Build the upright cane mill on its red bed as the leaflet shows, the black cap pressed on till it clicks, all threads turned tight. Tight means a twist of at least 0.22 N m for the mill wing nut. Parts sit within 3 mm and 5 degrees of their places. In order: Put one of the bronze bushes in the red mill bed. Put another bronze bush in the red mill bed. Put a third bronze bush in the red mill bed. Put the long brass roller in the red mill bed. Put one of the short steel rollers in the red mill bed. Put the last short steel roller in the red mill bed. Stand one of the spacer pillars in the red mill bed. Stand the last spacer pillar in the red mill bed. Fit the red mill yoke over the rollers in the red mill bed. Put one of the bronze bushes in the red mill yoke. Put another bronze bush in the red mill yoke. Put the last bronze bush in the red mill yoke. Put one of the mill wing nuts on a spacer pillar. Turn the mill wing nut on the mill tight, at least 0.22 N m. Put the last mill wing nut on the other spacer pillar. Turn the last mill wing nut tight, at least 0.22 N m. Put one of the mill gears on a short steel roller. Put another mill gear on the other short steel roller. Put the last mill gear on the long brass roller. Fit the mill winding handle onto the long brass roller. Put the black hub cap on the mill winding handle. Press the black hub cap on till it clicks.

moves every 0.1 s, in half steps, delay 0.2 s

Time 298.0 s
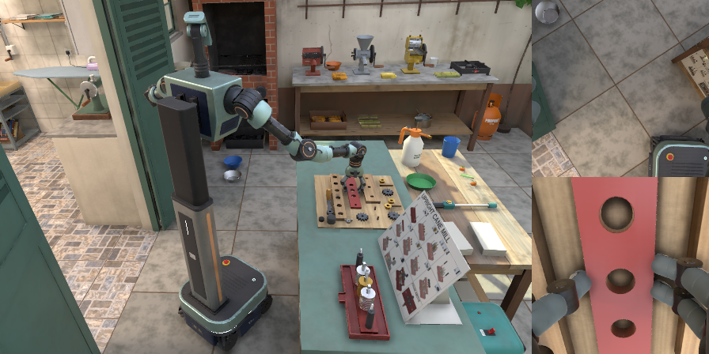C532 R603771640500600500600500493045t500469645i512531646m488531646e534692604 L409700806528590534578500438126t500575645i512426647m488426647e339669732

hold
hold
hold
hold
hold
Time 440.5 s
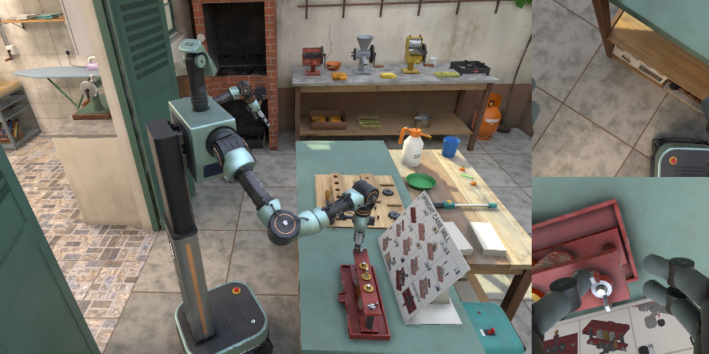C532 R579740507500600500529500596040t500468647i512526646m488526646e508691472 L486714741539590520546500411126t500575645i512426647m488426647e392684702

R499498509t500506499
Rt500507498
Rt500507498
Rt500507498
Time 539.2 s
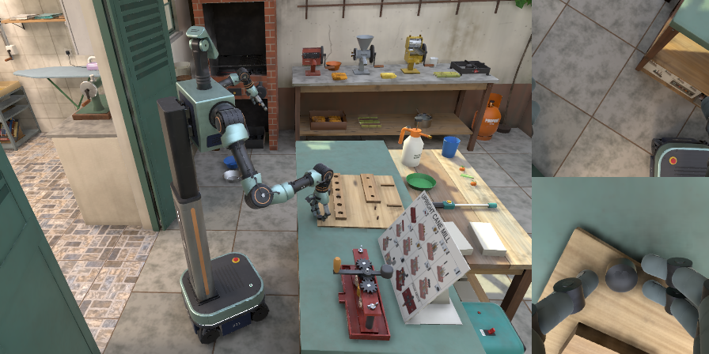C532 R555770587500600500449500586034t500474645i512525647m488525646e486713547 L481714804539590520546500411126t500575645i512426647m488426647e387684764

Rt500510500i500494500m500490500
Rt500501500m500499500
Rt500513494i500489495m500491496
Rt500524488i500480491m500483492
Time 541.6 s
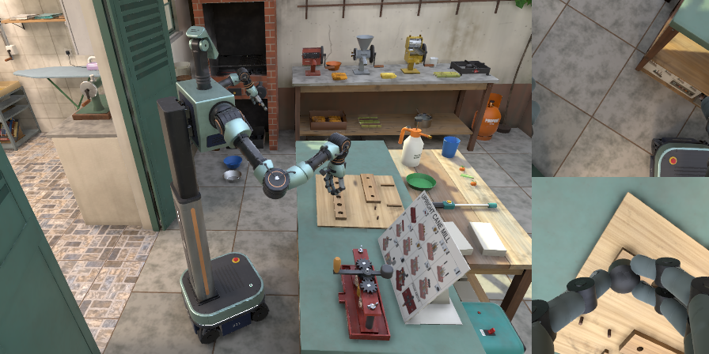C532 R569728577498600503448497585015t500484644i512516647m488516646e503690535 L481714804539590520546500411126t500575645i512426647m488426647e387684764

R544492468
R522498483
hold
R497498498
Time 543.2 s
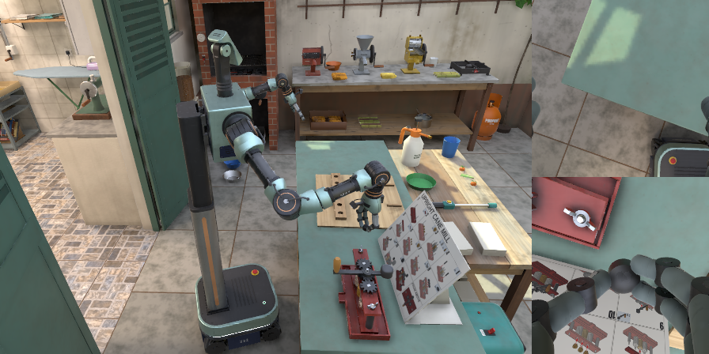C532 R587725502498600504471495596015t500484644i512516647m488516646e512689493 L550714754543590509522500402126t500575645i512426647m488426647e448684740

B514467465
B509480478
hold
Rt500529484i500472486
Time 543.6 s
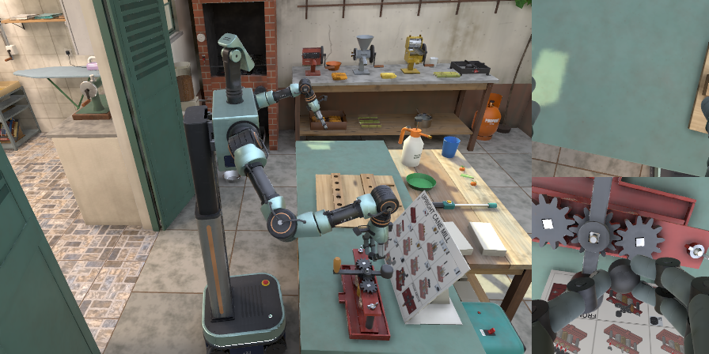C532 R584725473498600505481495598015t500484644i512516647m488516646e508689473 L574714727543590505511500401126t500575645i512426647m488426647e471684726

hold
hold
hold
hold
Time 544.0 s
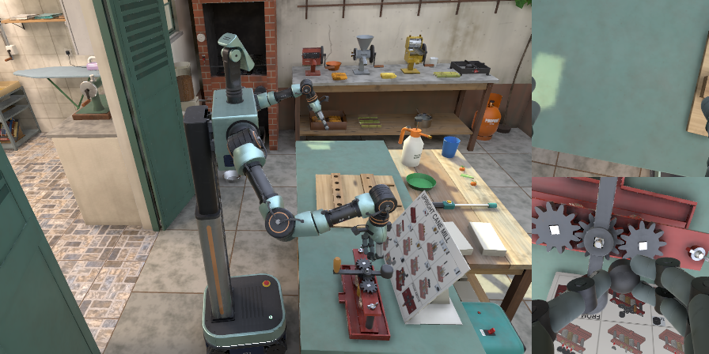C532 R583724476499600504481496598015t500484644i512516647m488516646e508689474 L573714730544590504511499401126t500575645i512426647m488426647e471683726

hold
hold
hold
hold
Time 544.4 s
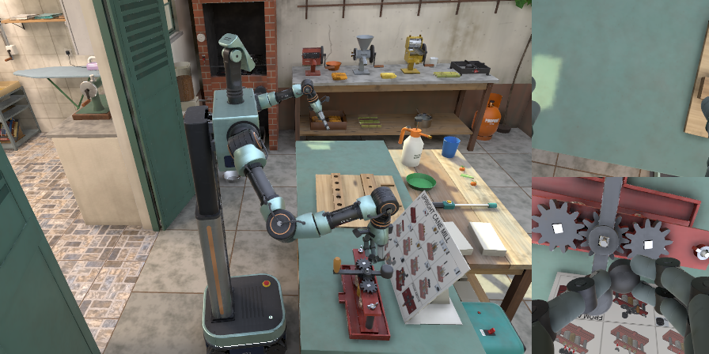C532 R584725474498600505481495598015t500484644i512516647m488516646e508690474 L574714728544590505511500401126t500575645i512426647m488426647e472684726

R487498487
R479502473500498500500
R479510470
R483518478502498501500
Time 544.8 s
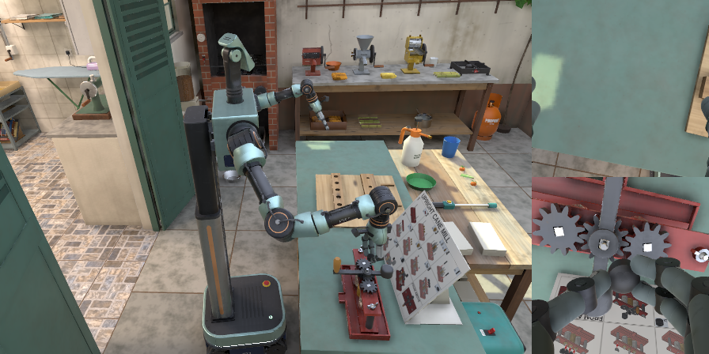C532 R582725472498600504481496598015t500484644i512516647m488516646e506688471 L574714729544590504511500401126t500575645i512426647m488426647e472684726

R489522488
R495520497
hold
R499504502
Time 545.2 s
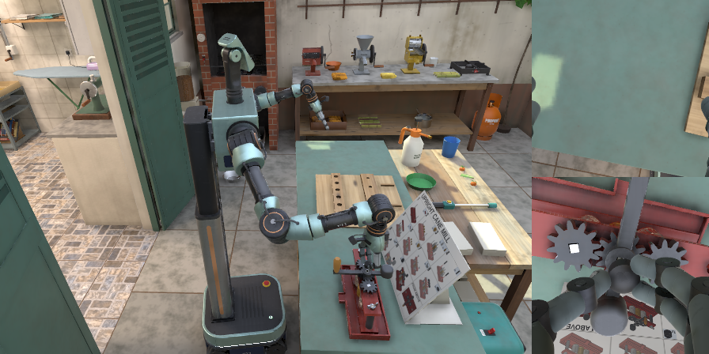C532 R580729469498600505480495598015t500484644i512516647m488516646e503687470 L574714729544590505511500401126t500575645i512426647m488426647e472684726

hold
hold
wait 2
R497500501
R497504498
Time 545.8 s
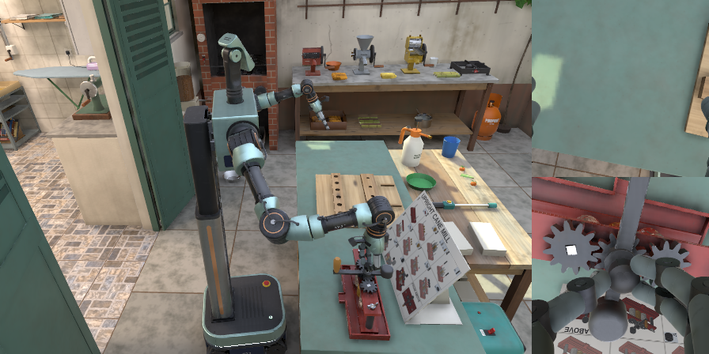C532 R580730469498600505480495598015t500484644i512516647m488516646e503687470 L574714729544590505511500401126t500575645i512426647m488426647e472684726

R497506498499500497500
R496506500
R497508501m500474487
R497508501
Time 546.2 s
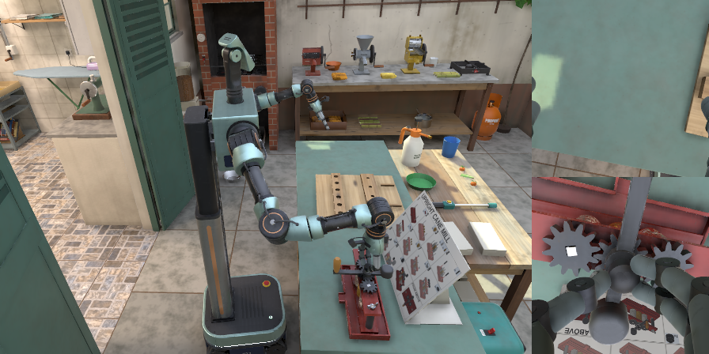C532 R580731469499600504480495598015t500484644i512516647m488516646e502687469 L574714729544590504511500401126t500575645i512426647m488426647e472684726

R498508499
R498508499
R497506501
hold
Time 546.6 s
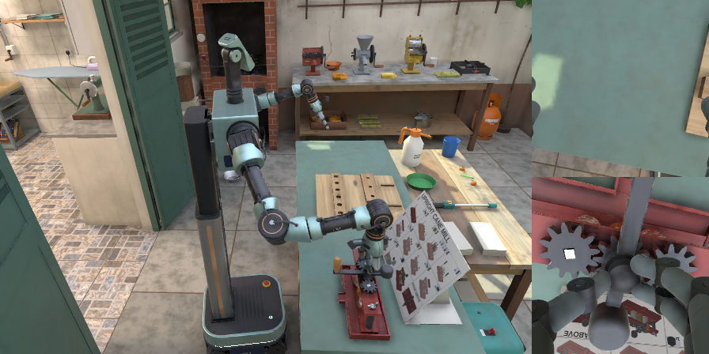C532 R580733469499600504480495598015t500484644i512516647m488516646e502688470 L574714729544590505511500401126t500575645i512426647m488426647e472684726

R497502501
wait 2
R497506501
R497512501
R497514501
R498518499
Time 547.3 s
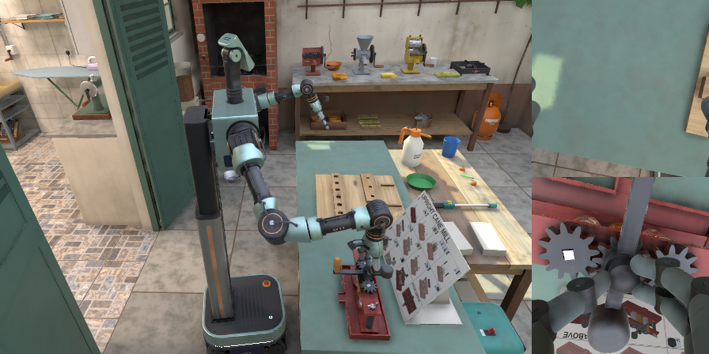C532 R580733469499600504480496598015t500484644i512516646m488516646e502688470 L574714729544590504511500401126t500575645i512426647m488426647e472684726

R498518499
R498516499t500531482i500474488m500476489
R498512499
R498504499
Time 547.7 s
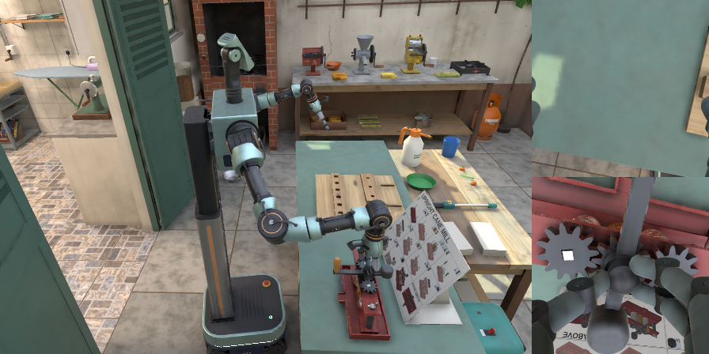C532 R580734469499600504480496598014t500484644i512515646m488516645e502689470 L573714729544590504511499401126t500575645i512426647m488426647e472684726

R498500499
R498494499
hold
hold
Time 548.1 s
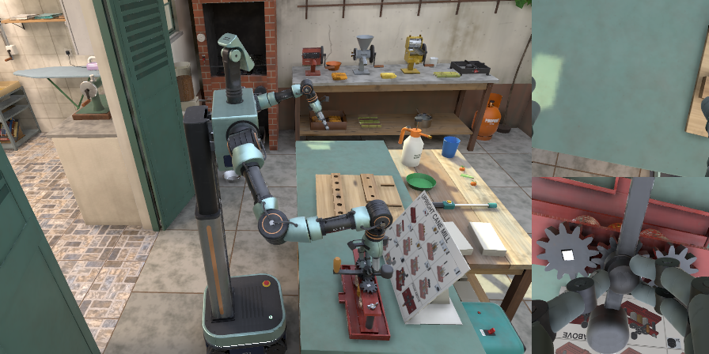C532 R580733469499600504480495598014t500484644i512515646m488516646e502688470 L574714729544590504511500401126t500575645i512426647m488426647e472684726

hold
hold
R497500501
Rt500524488i500480491m500481492
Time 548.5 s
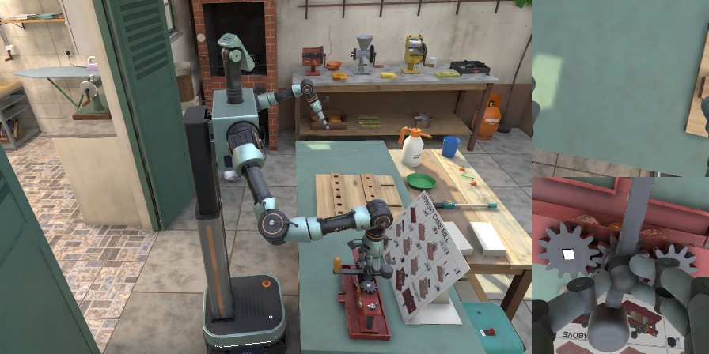C532 R580733469499600504480495598014t500484644i512515646m488516646e502688470 L574714729544590504511500401126t500575645i512426647m488426647e472684726

R497502501t500508497i500493498m500493498
Rt500499500i500501500m500501500
Rt500498500i500502500m500502500
Rt500497500i500503500m500503500
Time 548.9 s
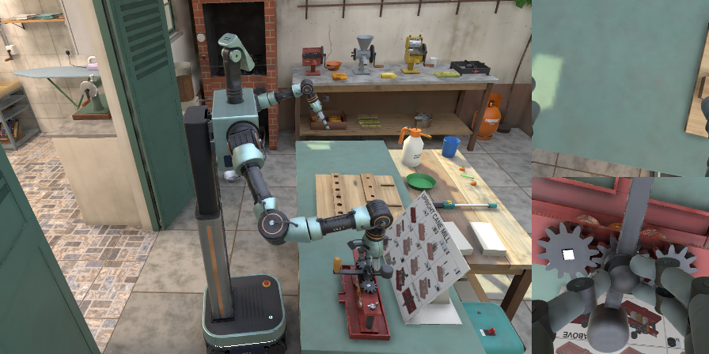C532 R580733469499600504480495598015t500484644i512516646m488517646e502688470 L574714729544590504511500401126t500575645i512426647m488426647e472684726

R498500499t500497500i500504500m500503500
Rt500494500i500506500m500505500
Rt500495501m500504500
Ri500503500
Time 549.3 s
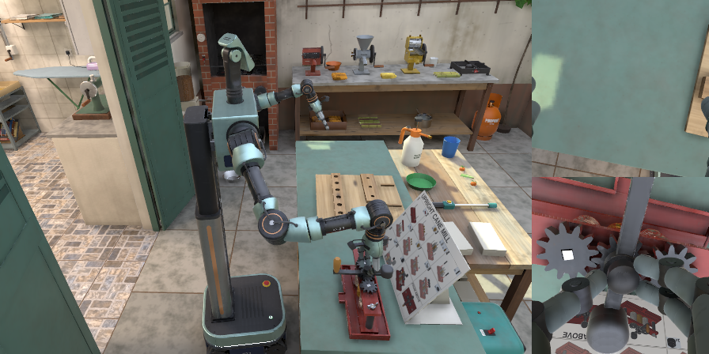C532 R580733469499600504480495598023t500480645i512520647m488520646e502688470 L574714729544590505511500401126t500575645i512426647m488426647e472684726

hold
R496496500
R496484500
R497472501
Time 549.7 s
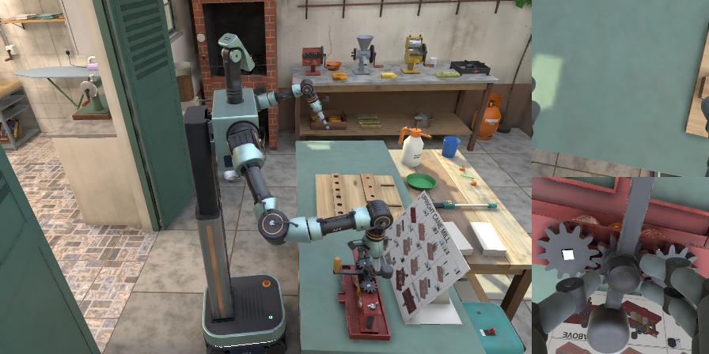C532 R580733469499600505480495598031t500475645i512524647m488524646e502688470 L574714729544590504511500401126t500575645i512426647m488426647e472684726

R496474514497500501500
R492486528496500500500
R492494535494500498500
R490498531494500498500
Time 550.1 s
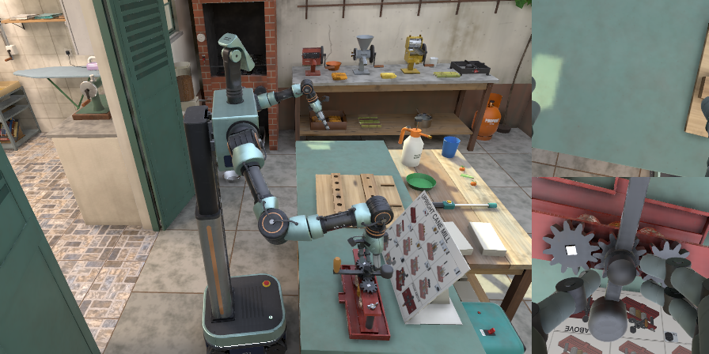C532 R580730470499600504480496598031t500475646i512524647m488524646e502687469 L574714729544590505511500401126t500575645i512426647m488426647e472684726

R493498522
hold
hold
hold
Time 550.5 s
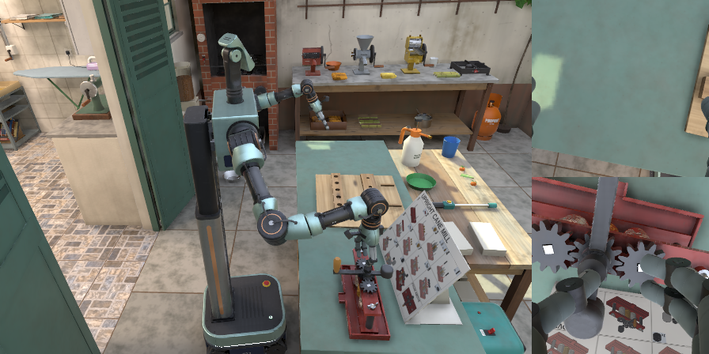C532 R578729476500600500480500598031t500475646i512524647m488524646e501689470 L574714729544590504511500401126t500575645i512426647m488426647e472684726

hold
hold
R496500500
hold
hold
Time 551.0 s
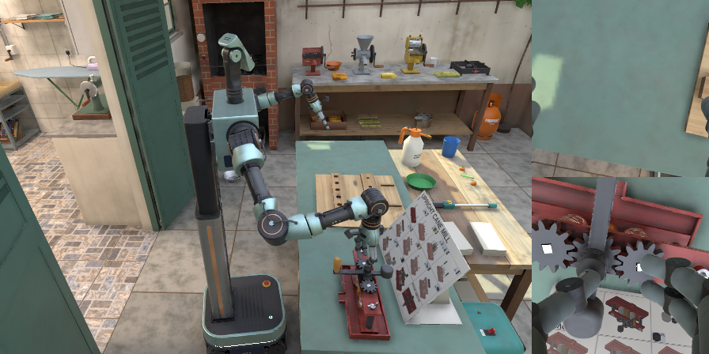C532 R579729476500600500480500598031t500475646i512524647m488524646e501689470 L574714729544590504511500401126t500575645i512426647m488426647e472684726

hold
R498502499
R497508501
R497512501
R497518501
R497524501
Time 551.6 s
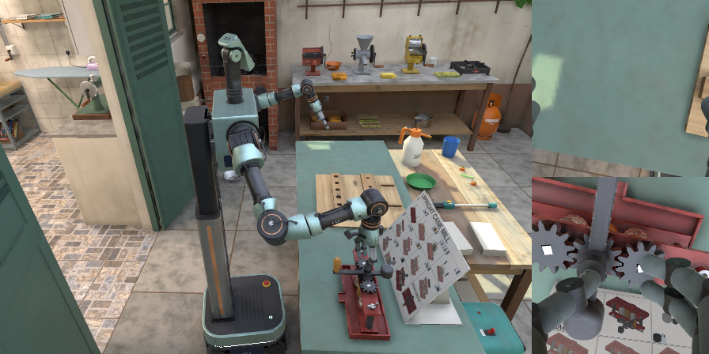C532 R578730476500600500480500598031t500475645i512524647m488524646e501689470 L574714729544590504511500401126t500575645i512426647m488426647e472684726

R497528501t500499501
R497534501
R497540501
R497542501t500498502
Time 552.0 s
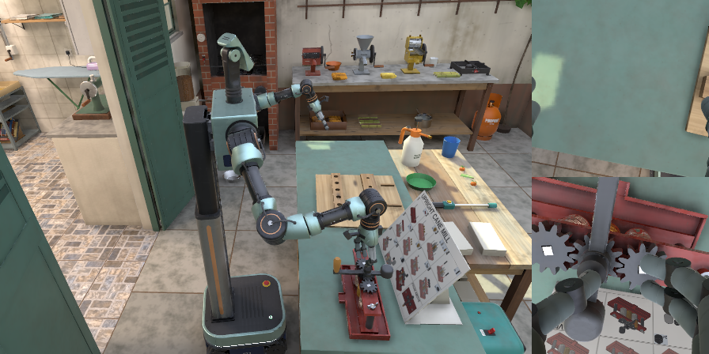C532 R578730476501600498480502598031t500476644i512524647m488524646e501690471 L573714729544590504511499401126t500575645i512426647m488426647e472684726

R497544501t500498503
hold
R498542499t500497504
R498528499
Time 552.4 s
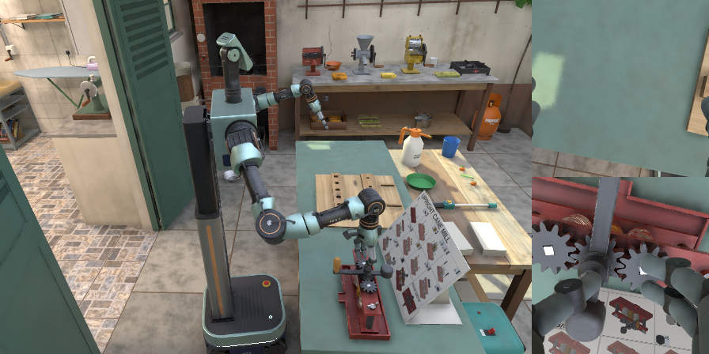C532 R578731476502600496480505598030t500476643i512524647m488524646e501690471 L573714730544590504511499401126t500575645i512426647m488426647e472685725

R497514501t500496505
R498502499
R498494499
R498496499
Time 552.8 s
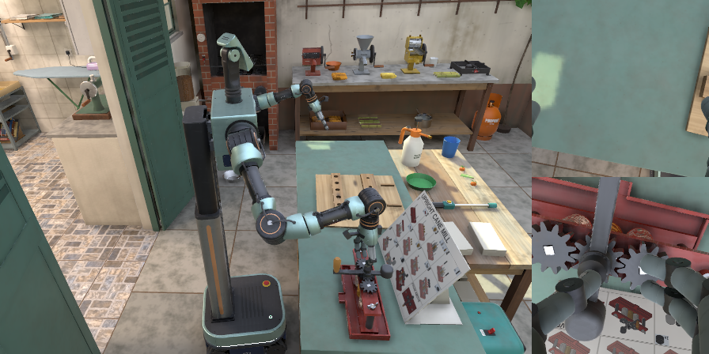C532 R578730476501600497480503598031t500476646i512524647m488524646e501690470 L573714729544590504511499401126t500575645i512426647m488426647e472685726

hold
Rt500498500
hold
Rt500499499
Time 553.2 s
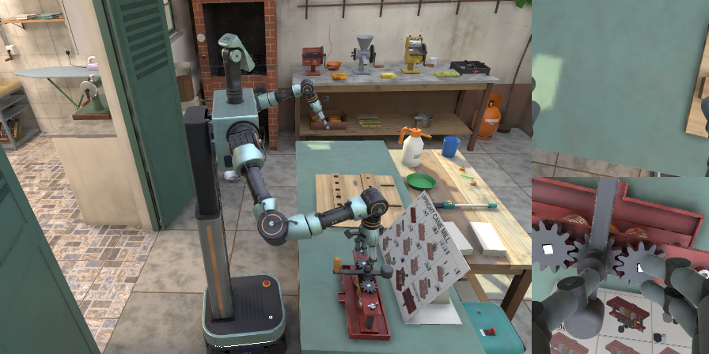C532 R579729476500600500480500598032t500474648i512524647m488524646e501689470 L574714729544590504511500401126t500575645i512426647m488426647e472684726

R497496498t500498499i500502500m500502500
R496476500t500489498i500510500m500509500
R492450505t500491498m500509500
R483430515t500494499
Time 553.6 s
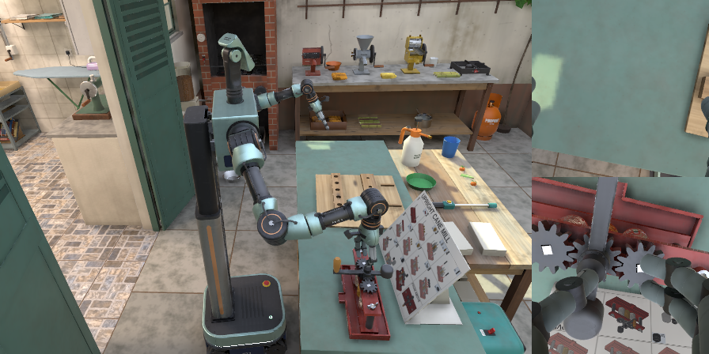C532 R578729476500600500480500598034t500473647i512524647m488524646e501689470 L574714729544590504511500401126t500575645i512426647m488426647e472684726

R471426524
R465444530t500501500
R463472529
R476492520
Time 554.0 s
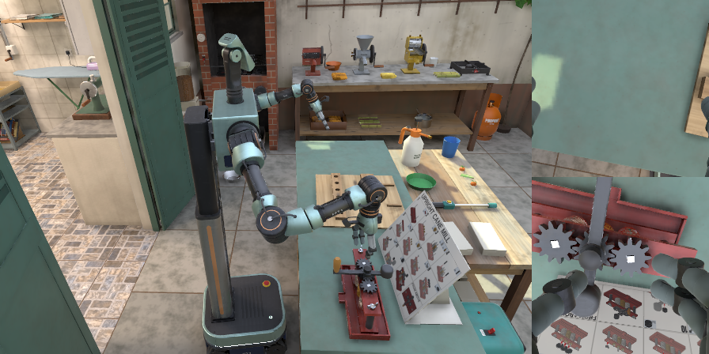C532 R575715480500600500480500598051t500465646i512533647m488533646e499679464 L574714729544590504511500401126t500575645i512426647m488426647e472684726

hold
hold
hold
R497498498
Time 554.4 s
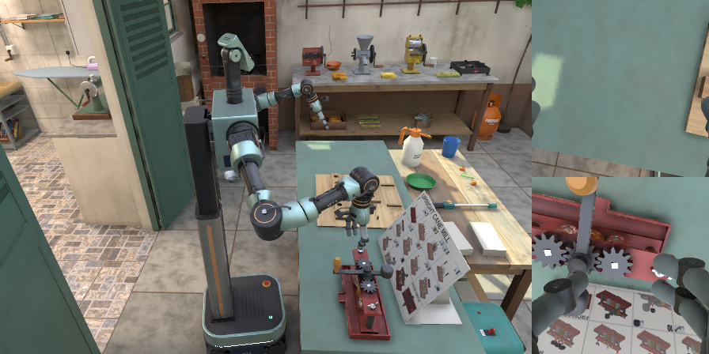C532 R571713483500600500480500598051t500465646i512533647m488533646e497675462 L574714729544590505511500401126t500575645i512426647m488426647e472684726

hold
hold
hold
hold
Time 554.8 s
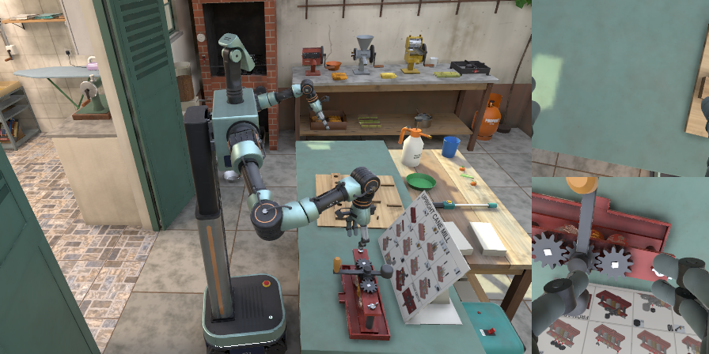C532 R571713483500600500480500598051t500465646i512533647m488533646e497674462 L574714729544590504511500401126t500575645i512426647m488426647e472684726

hold
hold
hold
hold
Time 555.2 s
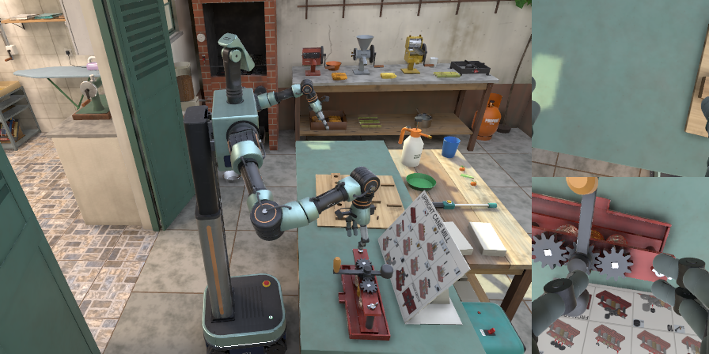C532 R571713483500600500480500598051t500465646i512533647m488533646e497674462 L574714729544590505511500401126t500575645i512426647m488426647e472684726

hold
hold
hold
hold
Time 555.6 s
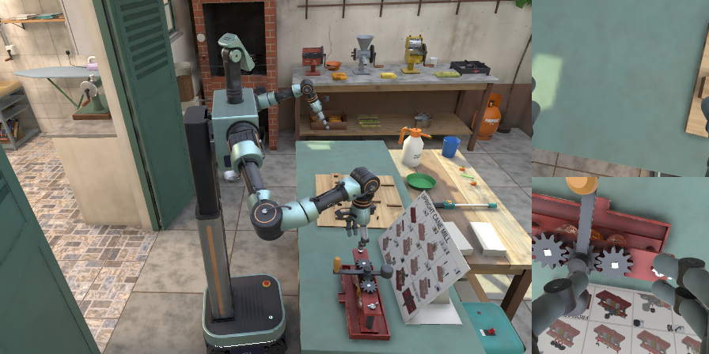C532 R571713483500600500480500598051t500465646i512533647m488533646e497674462 L574714729544590504511500401126t500575645i512426647m488426647e472684726

done
